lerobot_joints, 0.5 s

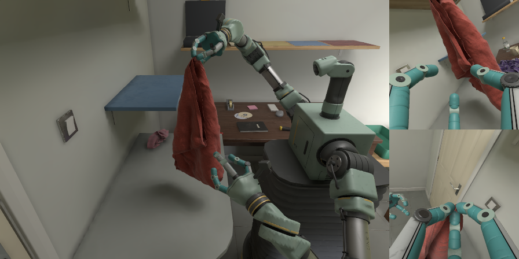R joints 139 28 -94 83 -67 44 -84, 526 46 1400, 52 81 -27, 81 -57 -17, 2, tips 0 -7 147, 8 7 148, -7 6 148. L joints 17 57 14 122 -70 50 -136, 450 258 1132, 52 -84 17, -85 -52 0, 59, tips 0 38 146, 32 -19 147, -33 -18 146. Torso joints 264. Base. Camera 497 806 1543, 5 -88 -48, -100 -5 -2
{"right_j1.pos": 138.6, "right_j2.pos": 27.6, "right_j3.pos": -93.9, "right_j4.pos": 83.1, "right_j5.pos": -67.0, "right_j6.pos": 44.0, "right_j7.pos": -83.9, "right_grip.pos": 1, "right_thumb_x.pos": 0.0, "right_thumb_y.pos": -7.3, "right_thumb_z.pos": 147.4, "right_index_x.pos": 7.6, "right_index_y.pos": 7.0, "right_index_z.pos": 147.9, "right_middle_x.pos": -7.3, "right_middle_y.pos": 5.7, "right_middle_z.pos": 147.9, "left_j1.pos": 17.2, "left_j2.pos": 56.7, "left_j3.pos": 13.5, "left_j4.pos": 122.5, "left_j5.pos": -70.1, "left_j6.pos": 49.8, "left_j7.pos": -136.5, "left_grip.pos": 42, "left_thumb_x.pos": 0.0, "left_thumb_y.pos": 37.9, "left_thumb_z.pos": 146.3, "left_index_x.pos": 32.1, "left_index_y.pos": -18.8, "left_index_z.pos": 146.7, "left_middle_x.pos": -32.6, "left_middle_y.pos": -18.4, "left_middle_z.pos": 146.1, "t1.pos": 264.2, "forward.pos": 0.0, "left.pos": 0.0, "turn_left.pos": 0.0}

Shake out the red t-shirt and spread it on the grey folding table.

{"right_j1.pos": 138.7, "right_j2.pos": 27.5, "right_j3.pos": -94.1, "right_j4.pos": 83.1, "right_j5.pos": -67.2, "right_j6.pos": 43.8, "right_j7.pos": -83.5, "right_grip.pos": 24, "right_thumb_x.pos": 0.0, "right_thumb_y.pos": 19.5, "right_thumb_z.pos": 129.3, "right_index_x.pos": -24.0, "right_index_y.pos": -14.2, "right_index_z.pos": 119.8, "right_middle_x.pos": 23.8, "right_middle_y.pos": -13.4, "right_middle_z.pos": 119.8, "left_j1.pos": 17.4, "left_j2.pos": 54.7, "left_j3.pos": 12.7, "left_j4.pos": 122.6, "left_j5.pos": -70.1, "left_j6.pos": 49.0, "left_j7.pos": -137.5, "left_grip.pos": 41, "left_thumb_x.pos": 0.0, "left_thumb_y.pos": 36.1, "left_thumb_z.pos": 146.3, "left_index_x.pos": 30.2, "left_index_y.pos": -17.9, "left_index_z.pos": 146.7, "left_middle_x.pos": -31.2, "left_middle_y.pos": -17.9, "left_middle_z.pos": 146.1, "t1.pos": 264.2, "forward.pos": 0.0, "left.pos": 0.2, "turn_left.pos": 0.0}
